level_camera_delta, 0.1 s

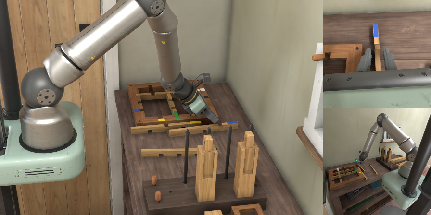R 187 982 1608, 66 74 16, 23 0 -97, 25. Base. Camera 1041, 0 51 86, 100 -1 0

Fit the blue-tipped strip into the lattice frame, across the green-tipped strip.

R500504501 B500500500
